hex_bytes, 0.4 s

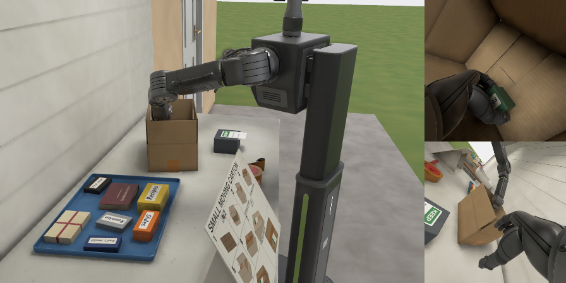R 3 501 1797, -32 93 -19, -47 -33 -82, 70, tips 13 -2 104, 17 80 105, 4 81 105, -10 82 102, -23 82 89. L -203 709 1495, -6 92 -38, 12 -38 -92, 52, tips 13 -4 104, 18 -69 105, 4 -69 105, -11 -67 102, -22 -64 92. Base. Camera 746, 1 40 92, 100 -1 0

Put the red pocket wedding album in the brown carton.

8008008008008008002278008008008008008008008008008008008008008008008008008008008008002D78008567FF80279980080078E8008007787FF7F474E7E3800800800
